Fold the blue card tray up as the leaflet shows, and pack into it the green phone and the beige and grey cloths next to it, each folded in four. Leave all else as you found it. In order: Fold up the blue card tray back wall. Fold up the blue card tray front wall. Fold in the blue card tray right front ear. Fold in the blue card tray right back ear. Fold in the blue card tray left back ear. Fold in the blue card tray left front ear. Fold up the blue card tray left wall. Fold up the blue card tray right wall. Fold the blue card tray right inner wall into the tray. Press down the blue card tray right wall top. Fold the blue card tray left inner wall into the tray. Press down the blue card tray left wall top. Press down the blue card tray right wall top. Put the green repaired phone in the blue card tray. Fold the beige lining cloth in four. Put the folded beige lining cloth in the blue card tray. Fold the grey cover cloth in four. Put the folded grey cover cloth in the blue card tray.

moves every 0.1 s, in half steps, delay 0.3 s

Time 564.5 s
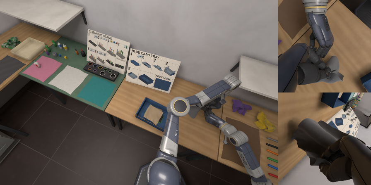C560 R637710331533539586406524525000t516545622i521557625m504556624r487554622l473555609e680709220 L613686335454585525431448550000t515457625i520448626m504451627r487453622l473449610e549639310

R512490481487490494500 L483498493500528494500
R510486480487490494500 L484498491500528494500t503473489
R510484482487490494500 L484498489500530494500e480498504
R508482481485490493500 L484498489500530494500e478498504
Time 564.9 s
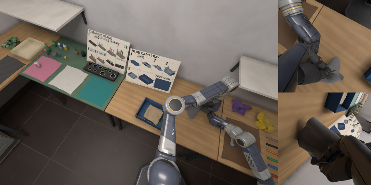C560 R641709327529544585406530517000t515545622i521557625m503557625r487555622l472555610e685703219 L610686333464587535443450566000t514457625i520448626m504451627r487453622l473448610e544640311

R504480478485490493500 L484498489502530494500e478500504
R503480478485490493500 L483500487499530496500
R501482475483488493500e517456513 L482500484499530496500
R500480473480484492500 L479500479500530494500
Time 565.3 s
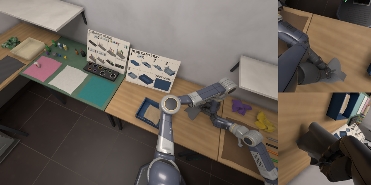C560 R642706323525550583406534507000t515545622i521556625m503557625r487555622l473555609e688698220 L608687332475588541456452576000t514457626i520448626m504450627r487453622l473449610e541640312

R499476470478482489500 L478500477500530494500
R494472465476482489500 L476500476499530496500
R493470462476482489500 L476500474499530496500
R491472462478482489500 L475502472499528496500e468502501
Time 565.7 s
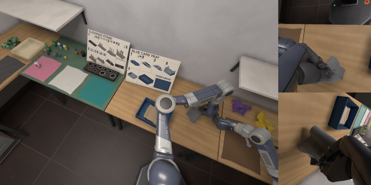C560 R642701317519561577409541491000t515545622i521556625m503557625r487554622l473555609e692686224 L605687328490588546476453585000t514457625i520448626m504450627r487453622l473450609e533641313

R489476461478482489500 L475502472499526496500e468504501
R488478463476482489500 L479502473499520496500e475504501
R488480465476482489500 L481502471499514498500
R488480465476482489500 L480502471499512498500
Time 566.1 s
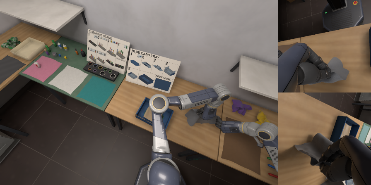C560 R641696308514572568416545471000t514545622i521556625m503557625r487554622l473555609e693676229 L600687322504588547494454588000t514457625i520448626m504450627r487453622l473451609e526642314

R486482462478482489500 L480504469499510498500
R486484464480484490500e491464522 L483504472501510498500
R488486469481486492500e493458515 L487502475500508500500e494504500
R490490476485490493500e495462509 L489502480500506500500e494500498
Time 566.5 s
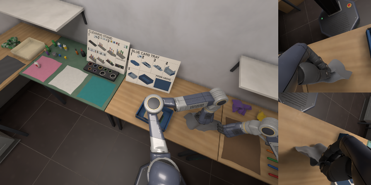C560 R638692301512581558424545453000t514545622i521556624m504557625r488553622l473555609e693669233 L597688317510588545503454589000t514457625i520448626m504450627r487453622l473451609e522642314

R494494484491492495500e496474507 L494502486498504499500
R496496493e496486505 L496500493
R497498497498500499500e499496502 L497500497500502500500
R499500498e500496500
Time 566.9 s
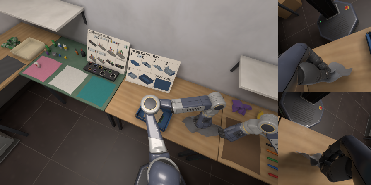C560 R636689294512587547433542439000t514545622i521556624m504556624r488553622l473555609e691660237 L594689312514588545508454588000t514457625i520448626m504450627r487453622l473452609e519643313

hold
hold
hold
hold
